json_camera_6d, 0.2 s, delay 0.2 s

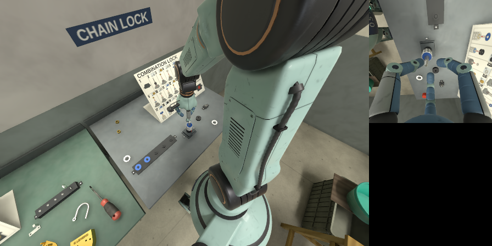R 11 -37 650, 1 58 82, -18 -80 57, 31, tips 0 -24 146, 20 12 146, -20 12 147. Base. Camera 672, 0 -58 -82
{"arm": {"position": [0.011, -0.037, 0.650], "rotation": [-0.984, 0.153, -0.096, -0.181, -0.802, 0.570], "gripper": 0.031, "thumb": [0.000, -0.024, 0.146], "index": [0.020, 0.012, 0.146], "middle": [-0.020, 0.012, 0.147]}, "base": [0.000, 0.000, 0.000]}

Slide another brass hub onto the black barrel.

{"arm": {"position": [-0.090, -0.022, 0.672], "rotation": [-0.974, 0.187, -0.127, -0.225, -0.790, 0.570], "gripper": 0.031, "thumb": [0.000, -0.024, 0.146], "index": [0.020, 0.012, 0.146], "middle": [-0.020, 0.012, 0.147]}, "base": [0.000, 0.000, 0.000]}
